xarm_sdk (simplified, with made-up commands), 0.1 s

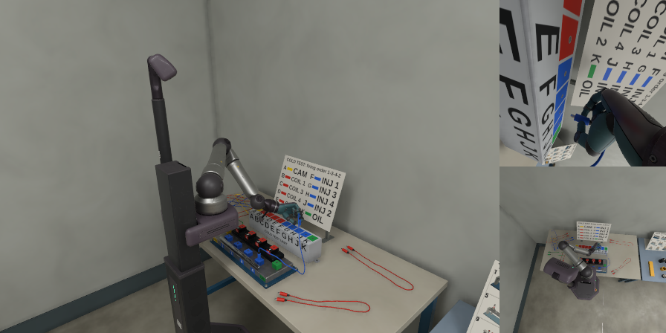R 456 -165 147, 16 -90 -42, 98 18 0, 3, tips 18 33 107, 18 56 109, 7 45 62, -10 43 56, -22 42 51. Base. Camera -520 -1098 903, 56 77 -32, 80 -60 -4
arm.set_servo_cartesian([456.2, -164.7, 147.2, -179.6, 65.4, 100.5])
arm.set_gripper_position(22)
arm.move_thumb(18.1, 33.2, 106.6)
arm.move_index(18.5, 56.0, 108.7)
arm.move_middle(6.5, 45.5, 62.2)
arm.move_ring(-10.2, 42.7, 55.8)
arm.move_little(-21.9, 41.7, 51.1)
base.move(0.0, 0.0, 0.0)

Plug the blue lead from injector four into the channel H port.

arm.set_servo_cartesian([454.3, -165.0, 140.9, -181.9, 65.5, 98.5])
arm.set_gripper_position(0)
arm.move_thumb(17.9, 39.3, 103.3)
arm.move_index(21.2, 44.1, 101.9)
arm.move_middle(6.5, 45.5, 62.1)
arm.move_ring(-10.3, 42.9, 55.5)
arm.move_little(-21.5, 41.7, 51.1)
